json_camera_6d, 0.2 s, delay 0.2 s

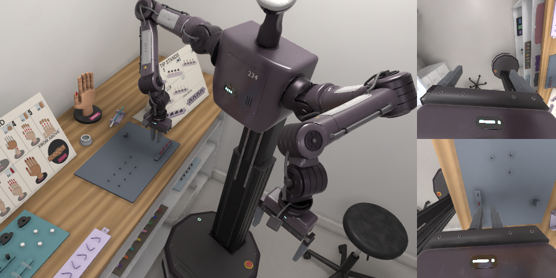R -224 0 1642, -16 73 67, -90 -39 21, 18. L 159 230 898, -16 73 66, -71 -55 44, 110. Base. Camera 2064, 15 -73 -66
{"right": {"position": [-0.224, 0.000, 1.642], "rotation": [-0.416, 0.563, -0.714, -0.895, -0.392, 0.212], "gripper": 0.018}, "left": {"position": [0.159, 0.230, 0.898], "rotation": [-0.688, 0.403, -0.604, -0.709, -0.551, 0.440], "gripper": 0.110}, "base": [0.000, 0.000, 0.000]}

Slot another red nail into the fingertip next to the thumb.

{"right": {"position": [-0.201, 0.024, 1.660], "rotation": [-0.415, 0.564, -0.714, -0.896, -0.390, 0.213], "gripper": 0.018}, "left": {"position": [0.159, 0.230, 0.898], "rotation": [-0.687, 0.402, -0.605, -0.709, -0.551, 0.440], "gripper": 0.110}, "base": [0.000, 0.000, 0.000]}
